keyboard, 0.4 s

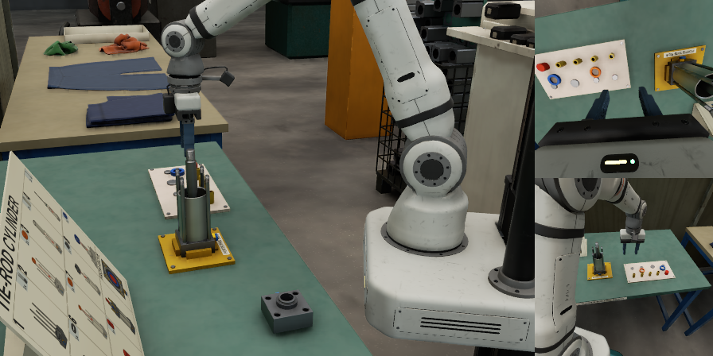R -163 416 1158, 0 100 -1, 25 -1 -97, 51. Base. Camera 573, 0 39 92, 100 -1 0

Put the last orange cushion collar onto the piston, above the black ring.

> a12 f68 w62 e1
